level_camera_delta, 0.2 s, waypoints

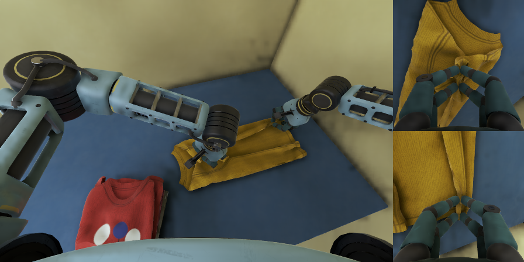R 310 508 381, -10 95 31, -27 -33 91, 0, tips 18 -5 131, 19 11 132, -19 8 132, -19 -8 131. L 34 487 241, -6 97 22, -68 -20 71, 0, tips 18 9 128, 19 -6 127, -19 -8 128, -19 8 128. Base. Head 0 56. Camera 536, 0 83 56, 100 0 0

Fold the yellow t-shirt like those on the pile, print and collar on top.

R501503498501500500500t500528480i500457467m500457465r500540468 L501508498501499500500t500479488i500528480m500532477r500468478 B500500500
